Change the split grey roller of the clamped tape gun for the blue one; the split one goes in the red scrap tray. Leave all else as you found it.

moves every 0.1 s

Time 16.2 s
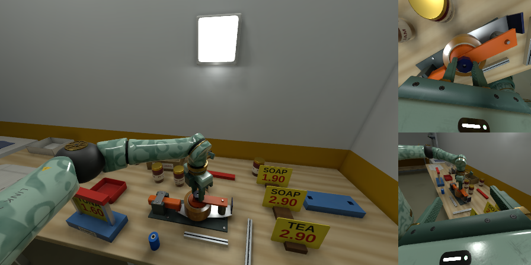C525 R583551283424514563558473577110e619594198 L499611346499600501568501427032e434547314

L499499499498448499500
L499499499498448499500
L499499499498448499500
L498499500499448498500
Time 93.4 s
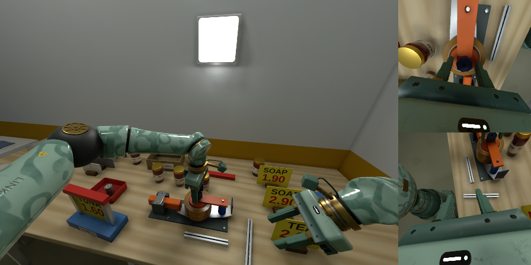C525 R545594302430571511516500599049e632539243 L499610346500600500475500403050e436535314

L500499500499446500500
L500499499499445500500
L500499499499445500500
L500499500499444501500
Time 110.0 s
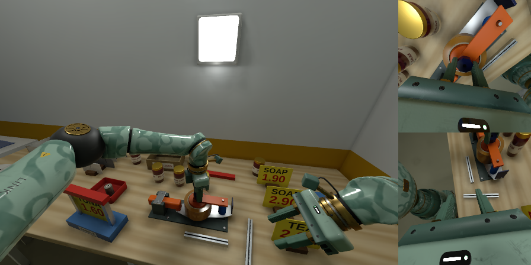C525 R545593302430571511516500599049e632538243 L499611346499600500516500401032e437536314

L501501499500550498500
L501501499500550498500
L501501499500551498500
L501501499500552498500
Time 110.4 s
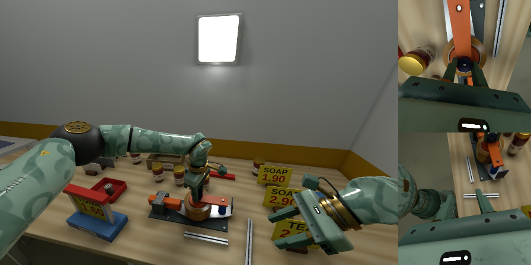C525 R545593302430571511516500599049e632538243 L499611346499600500443499418032e438534314

L501501499500551498500
L501501499500544498500
L501501499500534498500
L501501499500522499500
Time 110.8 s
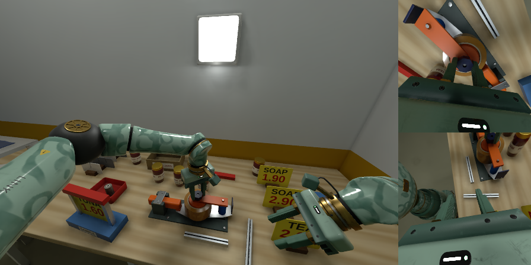C525 R545593302430571511516500599049e632538243 L499611346499600500408499461032e438534314

L501501499500511499500
hold
hold
L500501499500502499518
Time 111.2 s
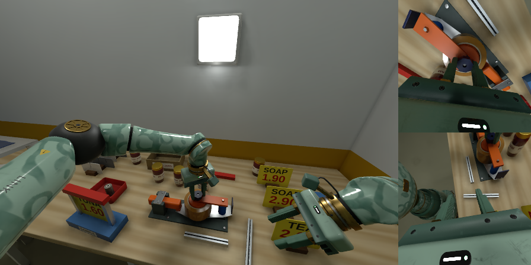C525 R545593302430571511516500599049e632538243 L499611346499600500406499466032e438534314

hold
hold
hold
L500497499
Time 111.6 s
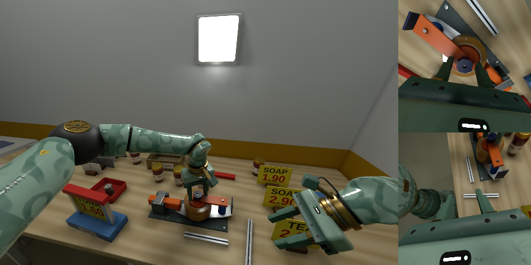C525 R545593302430571511516500599049e632538243 L499611346500600500406500467050e438534314

L500488499
L500478500501500499500
L499474500504498497500
L497475500508495496500
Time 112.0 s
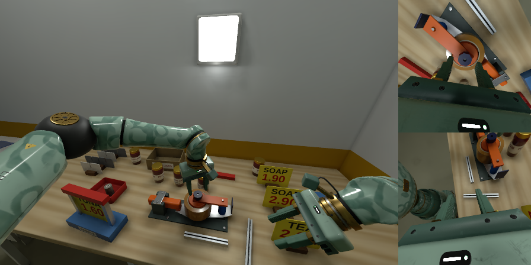C525 R545593302430571511516500599049e632538243 L499603346503600504406504465050e435529313

L495475501511494494500
L493477501512493493500
L490479500512493493500
L488480499513493493500
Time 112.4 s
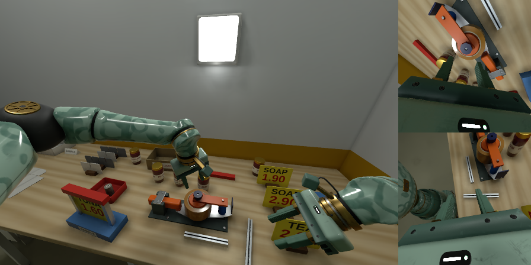C525 R545593302430571511516500599049e632538243 L496593346511597524412521458050e424523309

L485482498513493493500
L483485498513493492500
L481488498513492492500
L479492497512492493500
